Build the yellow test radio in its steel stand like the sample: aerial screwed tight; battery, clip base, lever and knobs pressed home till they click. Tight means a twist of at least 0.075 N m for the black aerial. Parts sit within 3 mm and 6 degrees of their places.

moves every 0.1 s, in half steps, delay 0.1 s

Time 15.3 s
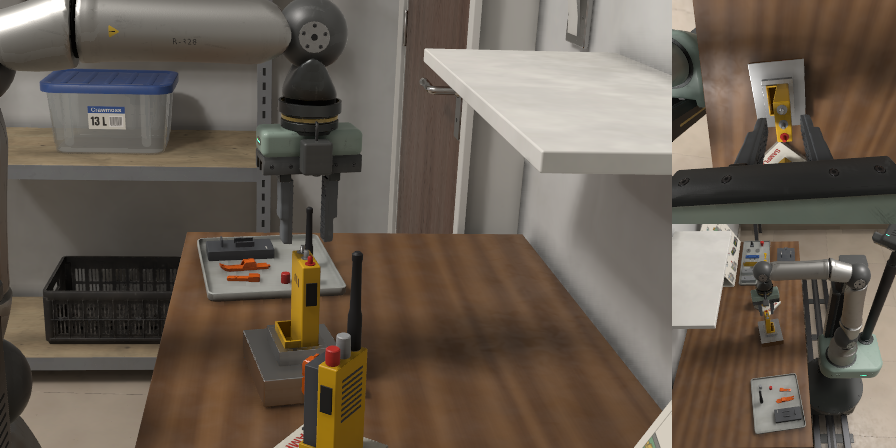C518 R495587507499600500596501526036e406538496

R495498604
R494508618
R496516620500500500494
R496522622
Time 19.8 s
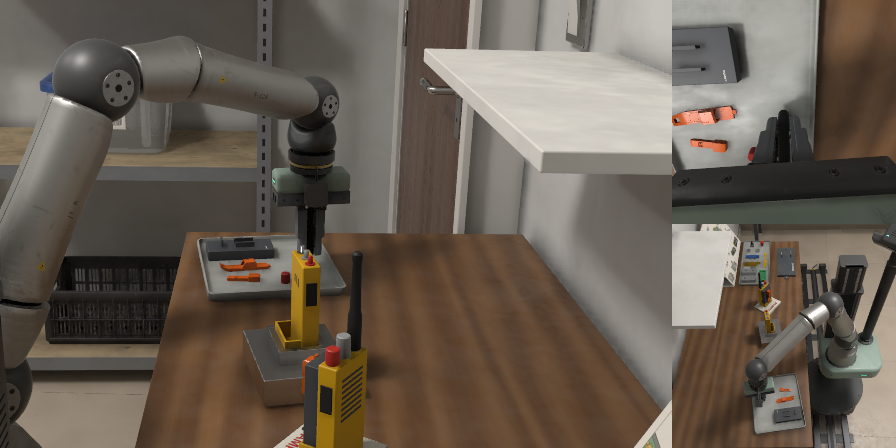C518 R494623591500600500597500525012e431548527

R500466498
R501450490500498500500
R501442478500494500500
R503434450500484500500
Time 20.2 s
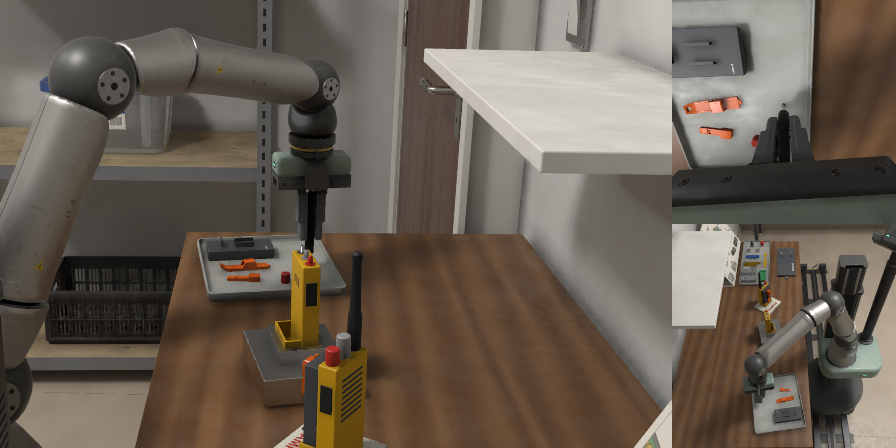C518 R494615589500600500596500526012e430547526

R505432422500474500500
R504436406500468500500
R503440400500462500500
R503444396498460500500
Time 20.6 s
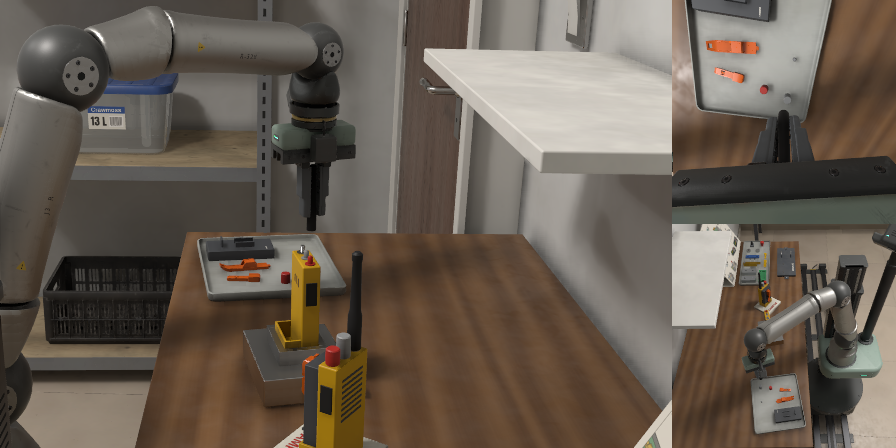C518 R495601572500600501589500546012e425543517

R501448394498458500500
R499454394500458500500
R499456394500458500500
R499460392498456500500
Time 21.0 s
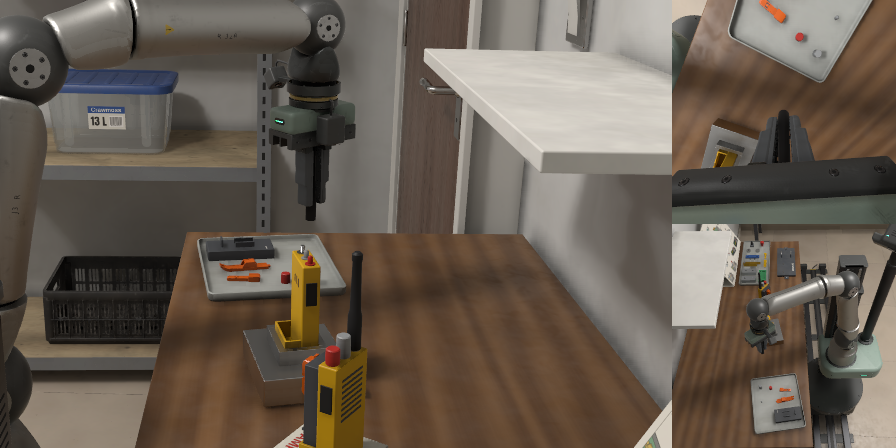C518 R495589548500600501570499571012e416539506

R497464390498456500500
R496470387500458500500
R495476389500460500500
R497484400498466500500
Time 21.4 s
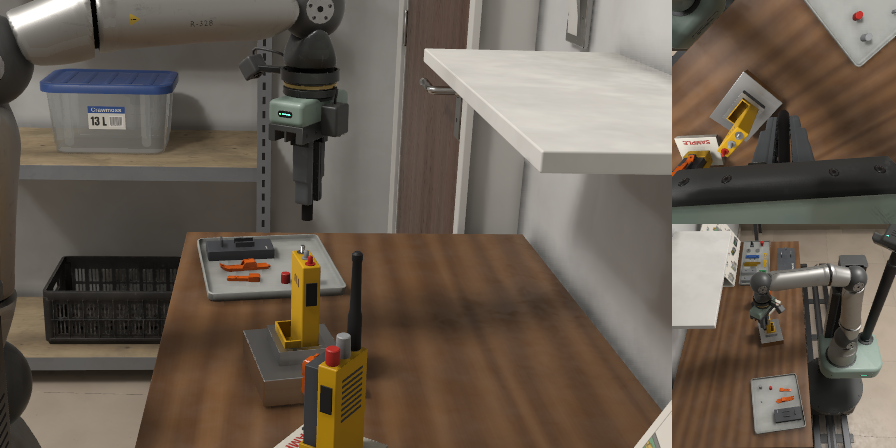C518 R495582524500600501544499590012e409538500

R498494418498472500500
R498502448500482500500
R498508476
R501508492498498500500
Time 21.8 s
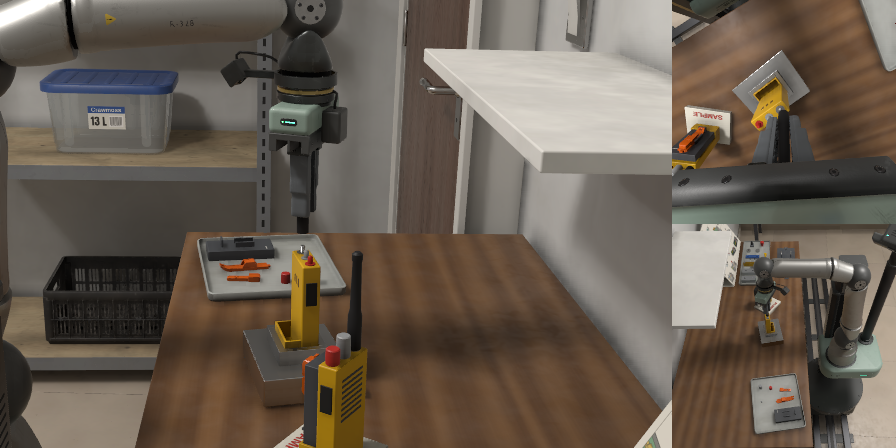C518 R494581509500600501528499596012e405538497

R500504496
R500502498
hold
hold
R500504498
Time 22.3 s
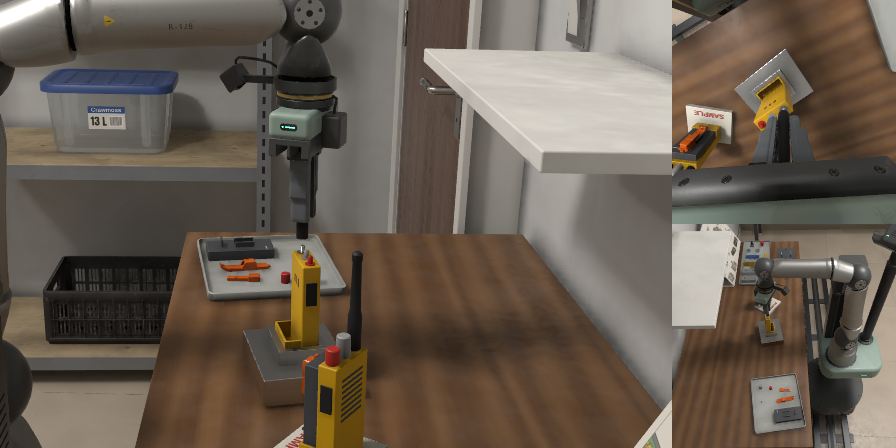C518 R494582508501600500527500596012e405538497

R502510498
R502510498
R500508500
R500506500
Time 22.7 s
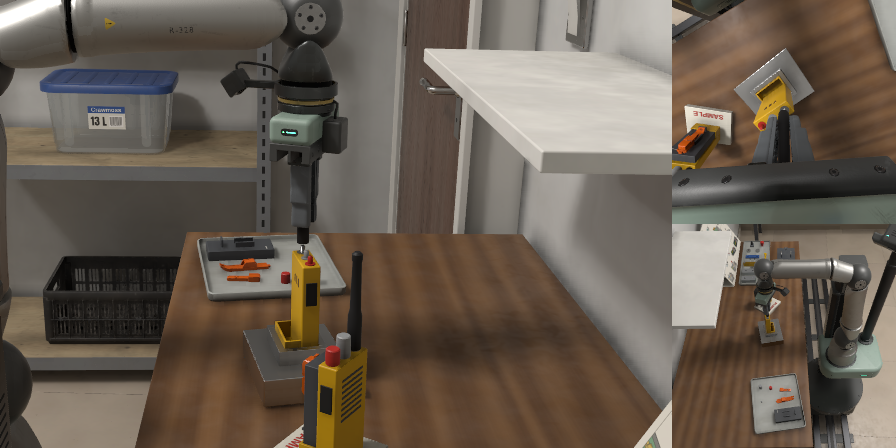C518 R494584507500600500527500596012e405538497

R500506500
R500508500
R500510500500504500500
R500510500500526502500
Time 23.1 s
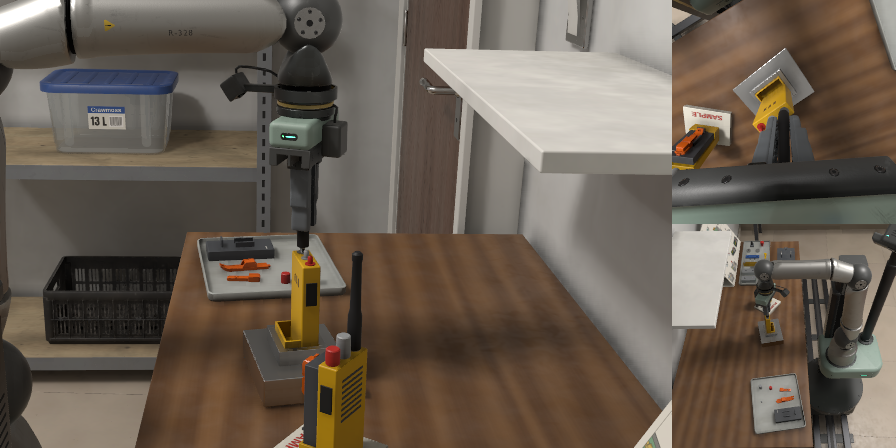C518 R494584507501600500527500596012e405538497

R500504500500554500500
R500504500502584500500
R500504500502606500500
R500504500500616500500
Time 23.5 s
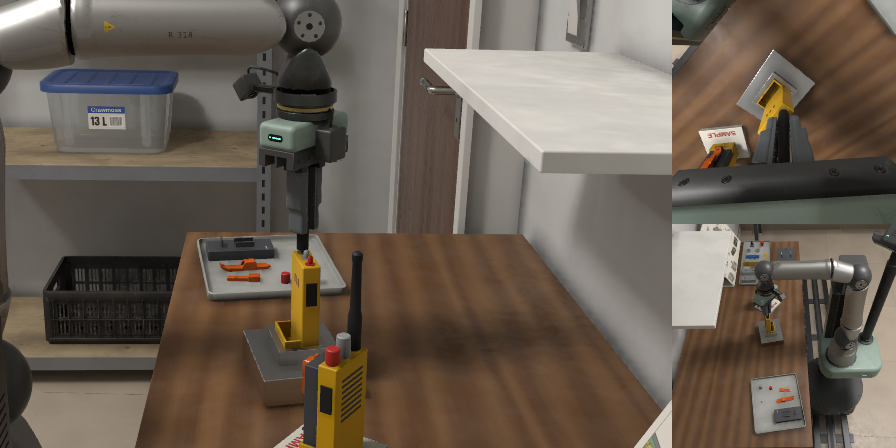C518 R494585507501600500561500579012e404538497

R500504500500618500500
R500504500502618500500
R500504500502618500500
R500504500500618500500
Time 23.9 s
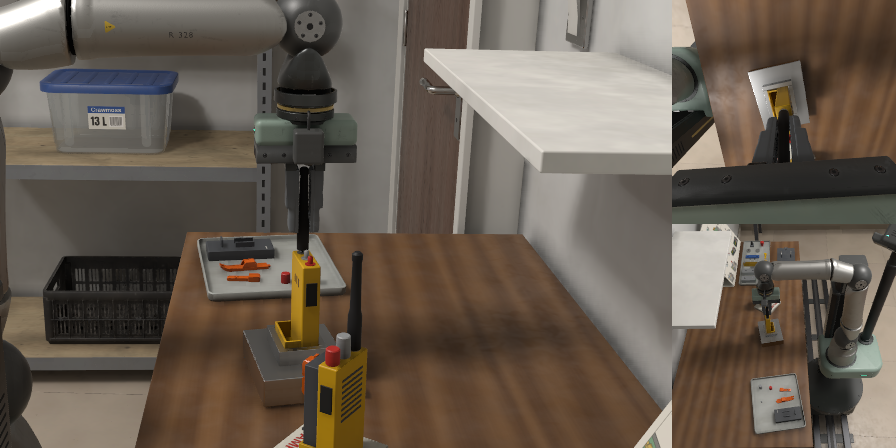C518 R494585507500600500599500515012e405538497

R500504500500618500500
R500504500500618498500
R500504500500616500500
R502504500500618500500
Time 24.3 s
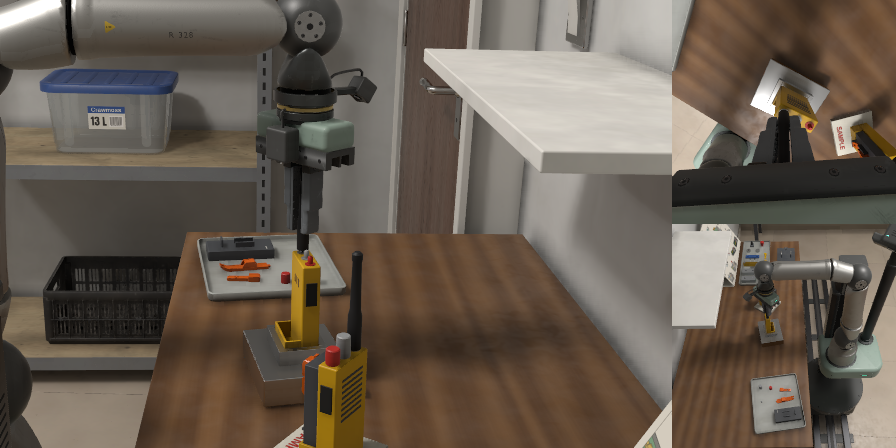C518 R494585507500600500574500432012e404538497

R502504500500618500500
R500504500500618498500
R500504500500618500500
R502504500500618500500
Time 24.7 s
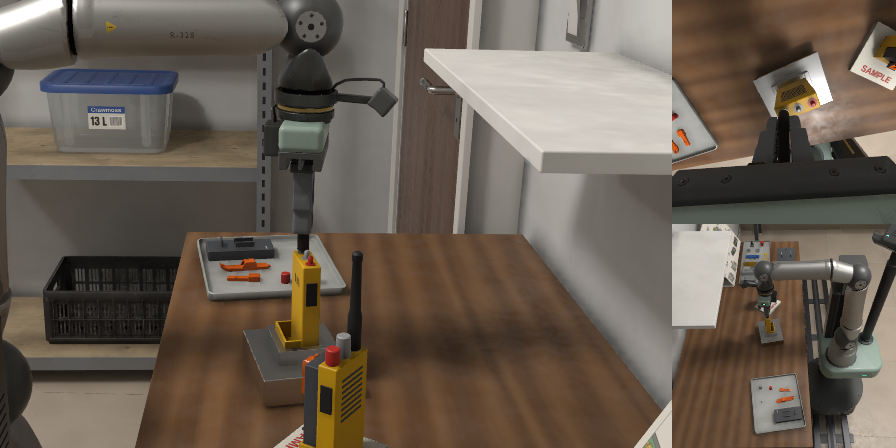C518 R494585508500600500484500401012e405538497

R502504500498618500500
R502504500498618500500
R502504498500618500500
R500504498500618500500
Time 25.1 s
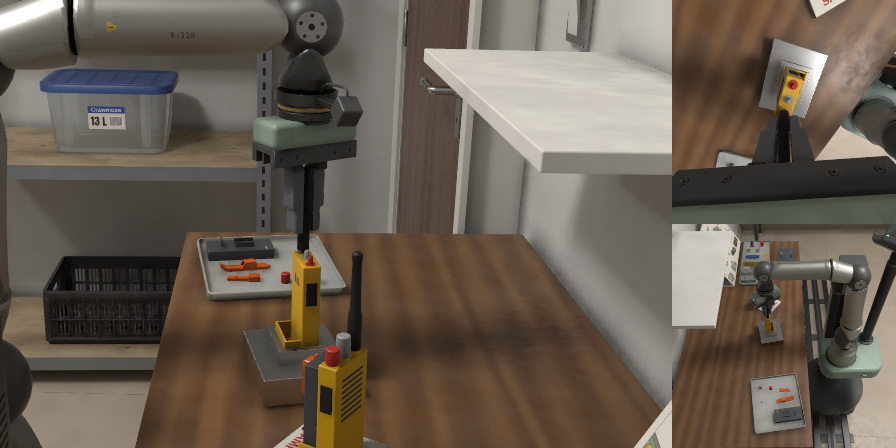C518 R494585508499600500413499450012e405538497

R500504498500618500500
R500504498498618500500
R502504498498614500500
R500504498500596500500
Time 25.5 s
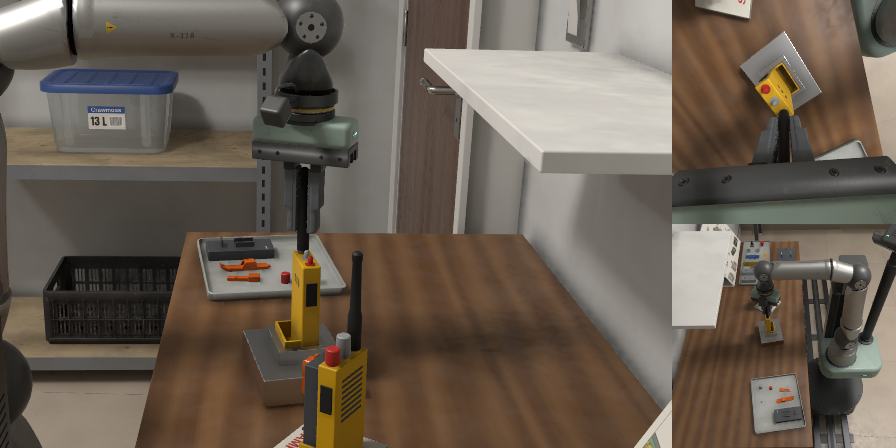C518 R494585508500600501407500536012e405538497

R500504498500572500500
R500504498500540500500
hold
hold
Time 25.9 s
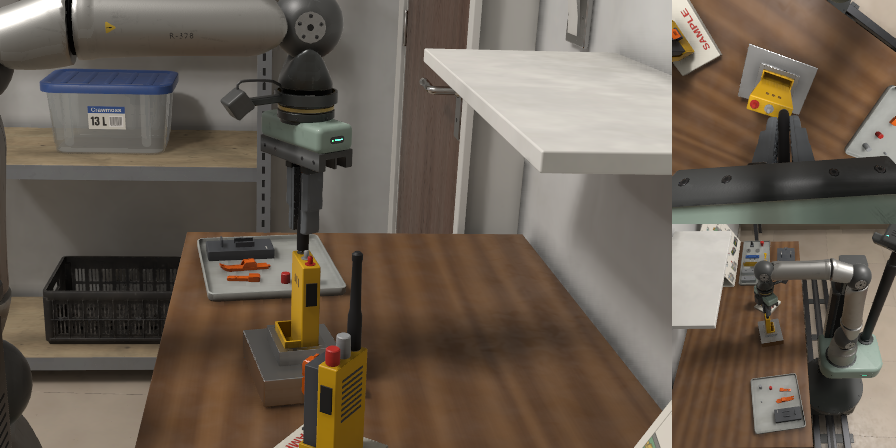C518 R494585508500600501438500579012e405538497

R500504500500502500510
R500504500500502500508
hold
hold
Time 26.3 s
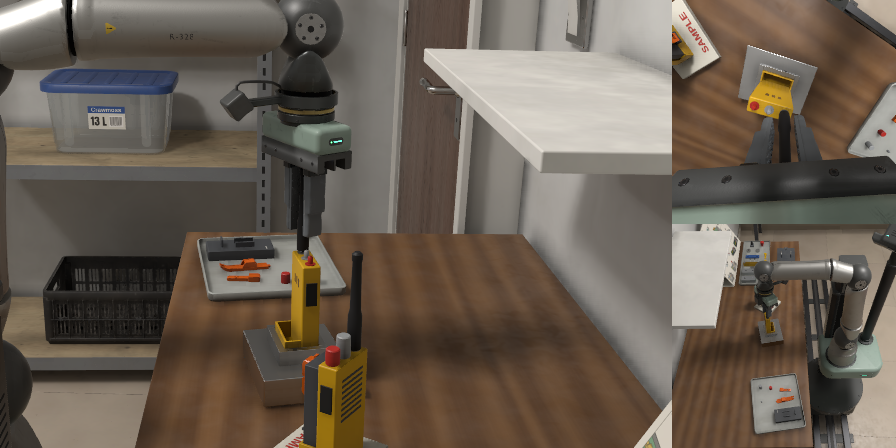C518 R494586508500600501439499580021e405538497

R500500500500494500500
R500500500498472500500
R500500500498446500500
R500500500500416500500
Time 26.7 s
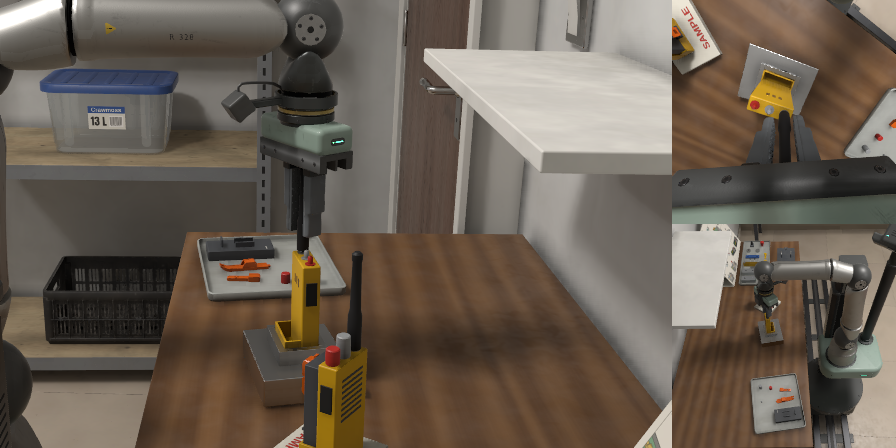C518 R494586508500600500432500574020e405538497

R500500500500394500500
R500500500500386500500
R500500498500384500500
R500500500500384500500
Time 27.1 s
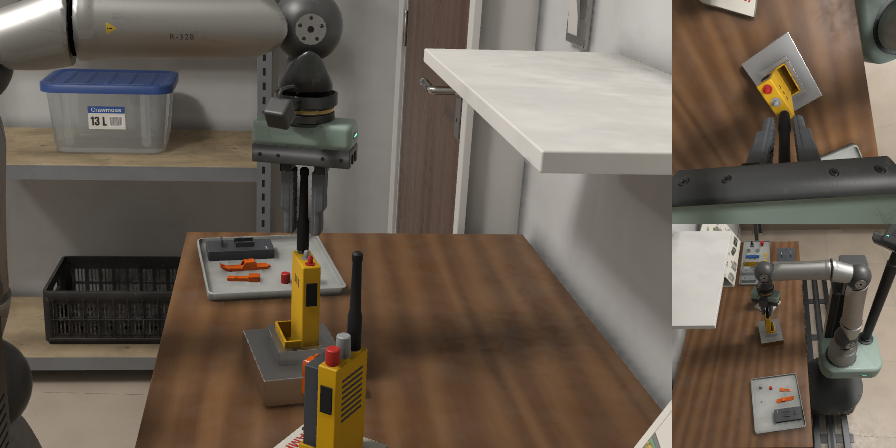C518 R494586508500600500400500509020e405538497

R500500500500384500500
R500500500500382500500
R500500500500384500500
R500500500500384500500
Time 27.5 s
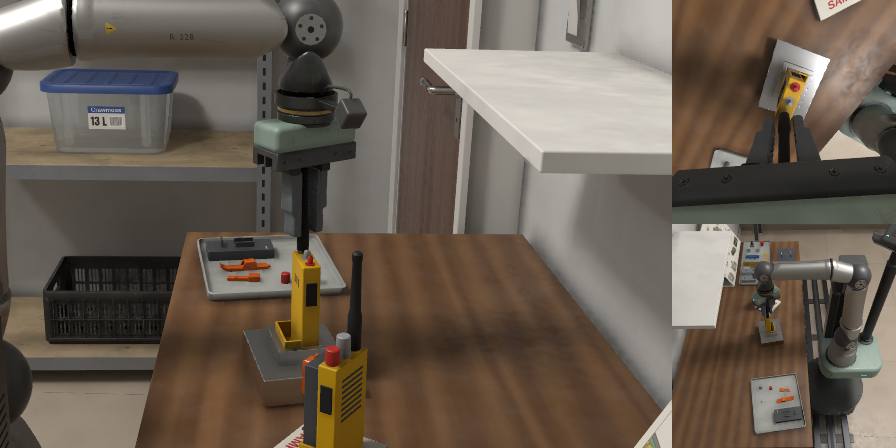C518 R494586507500600500423500437020e405538496

R500500500500384500500
R500500500500384500500
R500500498500384500500
R500500500500382500500
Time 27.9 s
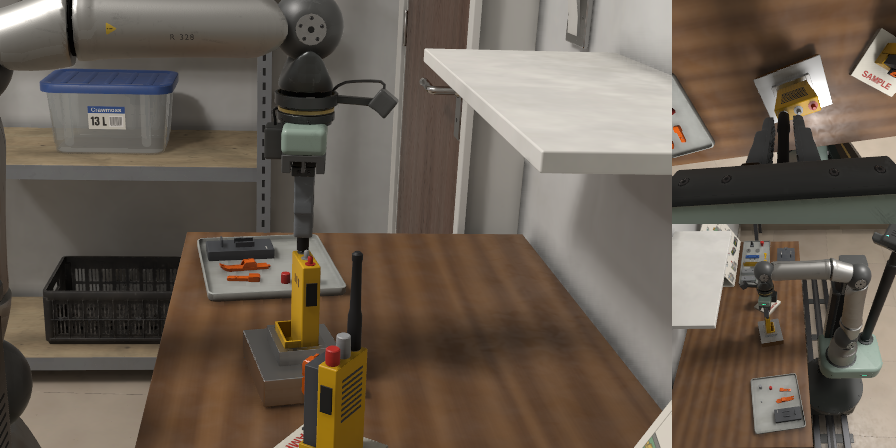C518 R494586507500600500511500401020e405538496

R500500500500382500500
R500500500500384500500
R500500500500384498500
R500500500500384498500
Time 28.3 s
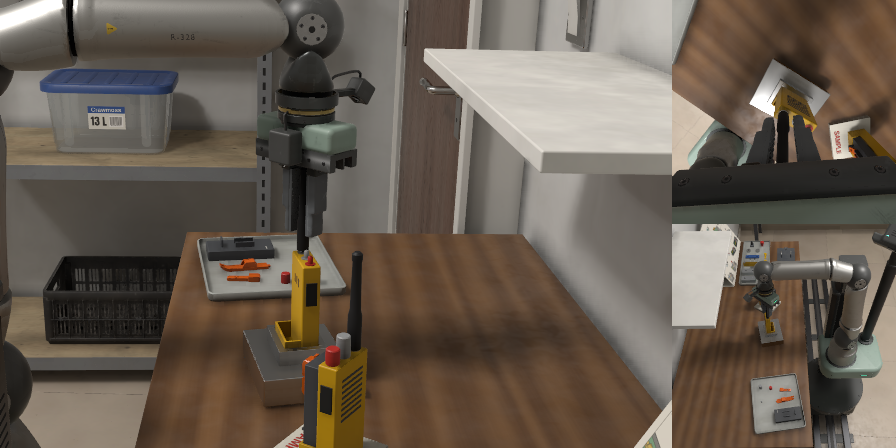C518 R494586507500600500584501446020e405538496

R500500500500384500500
R500500500498384500500
R500500500500384500500
R500500500500382500500
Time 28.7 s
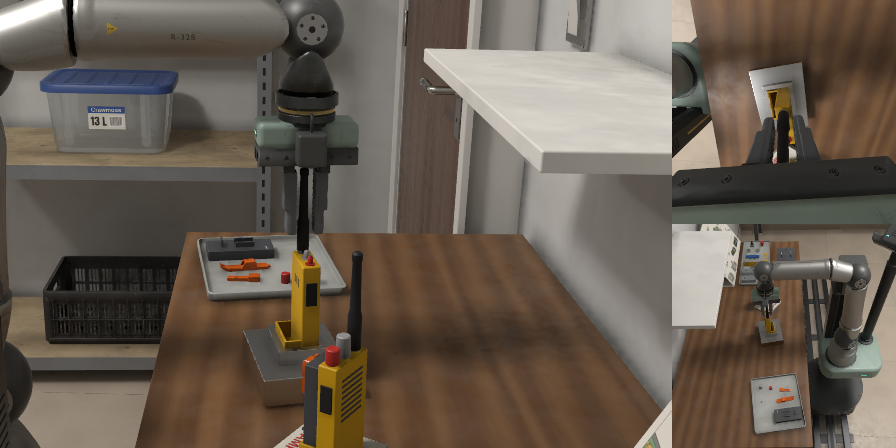C518 R494586507500600500598500520020e405538496

R500500500500386500500
R498500500500406500500
R500500500500430500480
R500500500500462500500
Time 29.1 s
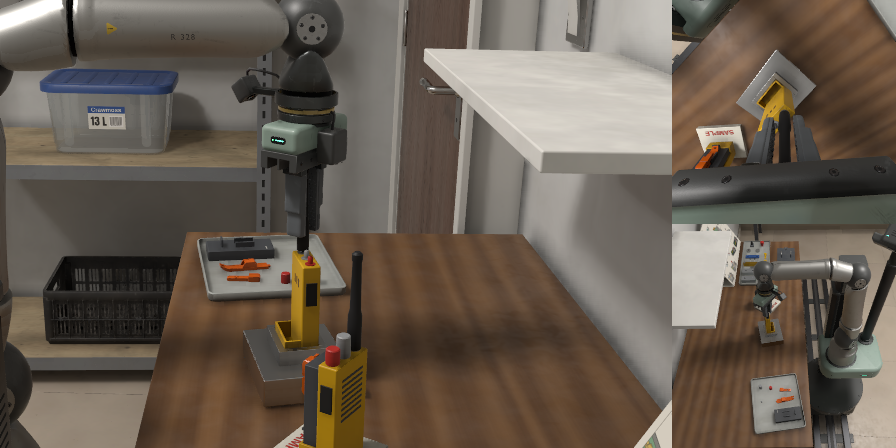C518 R494586507500600500543500590020e405538495

R500500500500488500500
hold
R500500500500504500500
R500500500500528500500
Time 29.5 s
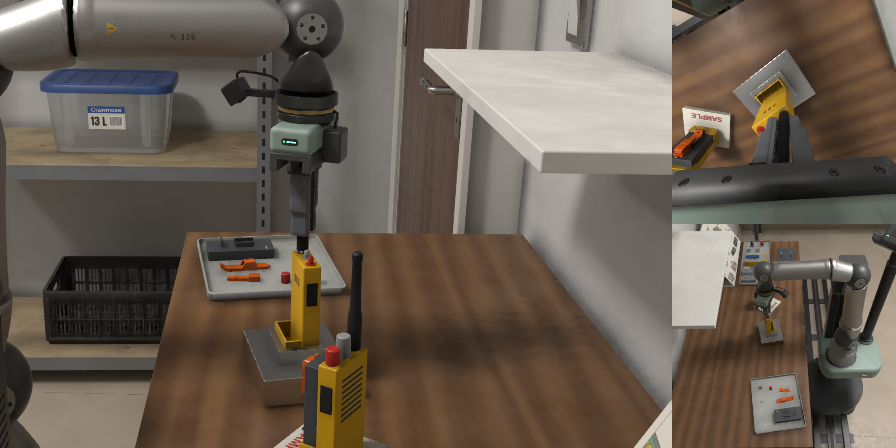C518 R494586507500600500527500596012e405538495

R500500500500556500500
R500500500500584500500
R500500500500604500500
R500500500500614500500
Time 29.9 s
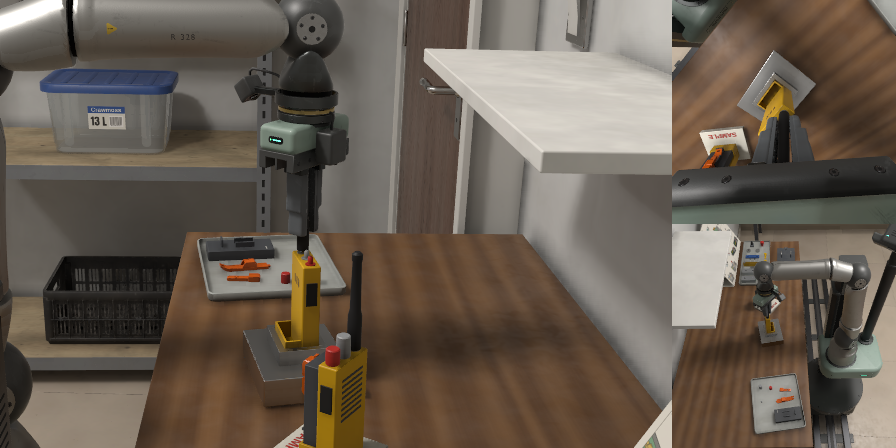C518 R494586507500600500562500579012e405538495

R500500500500616500500
R500500500500616500500
R500500500500618500500
R500500500500618500500
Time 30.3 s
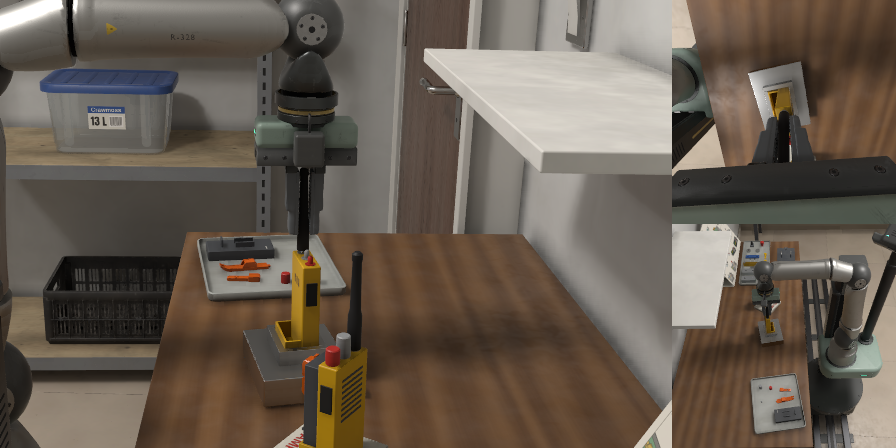C518 R494586507500600500600500504012e405538495

R500500500500616500500
R500500500500616500500
R502500500500616500500
R502500500500616500500
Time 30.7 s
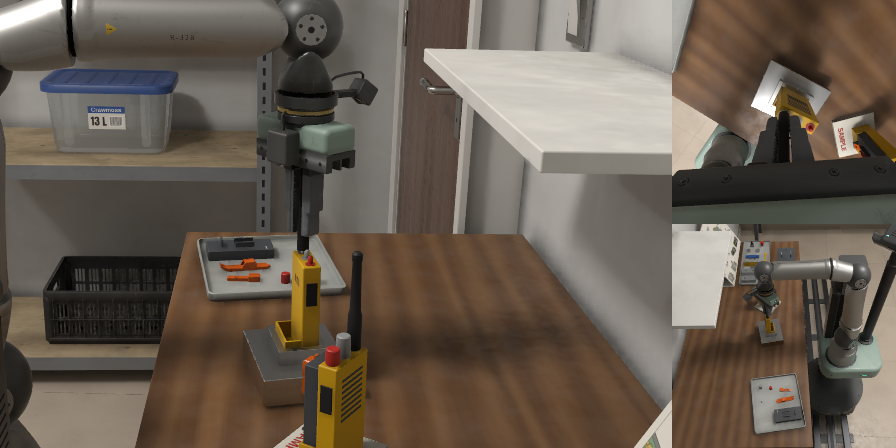C518 R494586508500600500574501432012e405538495

R500500500498616500500
R500500498498618500500
R500500498500616500500
R500500498500616500500
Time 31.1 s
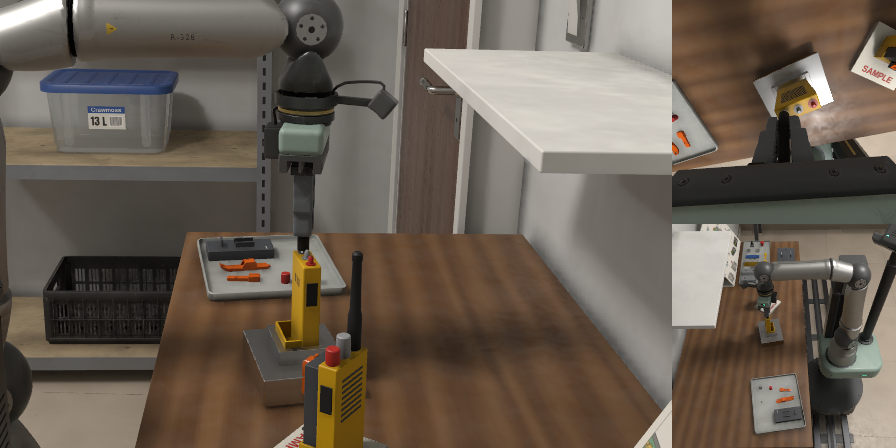C518 R494586508500600500494500400012e405538496

R500500500498618500500
R500500500498616500500
R500500500500616500500
R500500498500616500500
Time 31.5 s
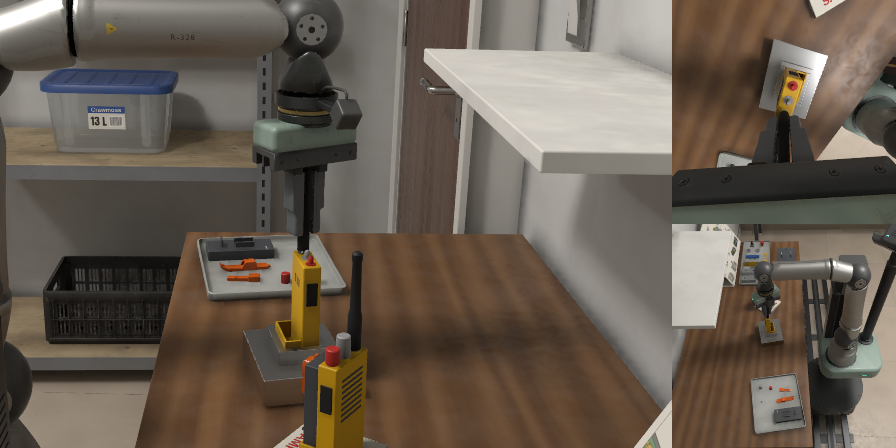C518 R494586508500600500413500451012e405538496

R500500498498616500500
R500502500498616500500
R500502500498614500500
R500500498500596500500
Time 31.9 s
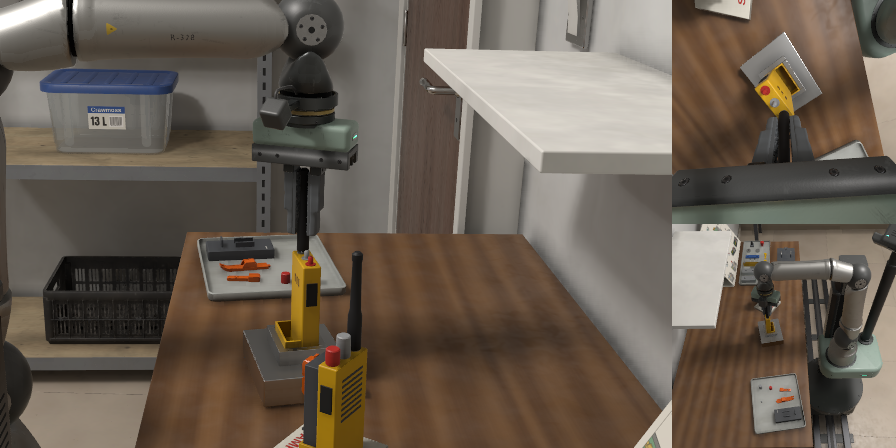C518 R494586508500600500407500536012e405538496

R500500498500570500500
R500500500498538500500
R500500500498512500500
hold
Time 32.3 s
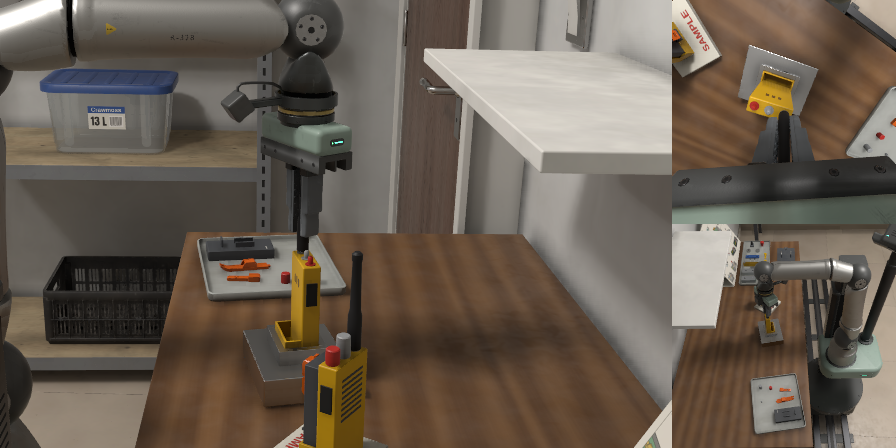C518 R494586508500600500438500579012e405538496

hold
R500500500500500500510
R500500500500500500508
hold
